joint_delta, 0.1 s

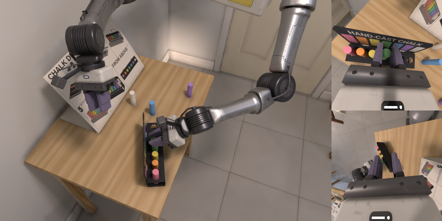R joints 90 7 -81 37 92 -65 -164, 778 -52 331, 38 37 -85, 27 -92 -28, 26. L joints 44 17 -42 71 -117 45 -30, 687 57 119, 52 -65 -56, -79 -62 -1, 20. Torso joints 350. Base. Camera 1025 329 867, -50 -33 -80, -55 83 0

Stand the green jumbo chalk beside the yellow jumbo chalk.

L498499500496501497495494 B500500500
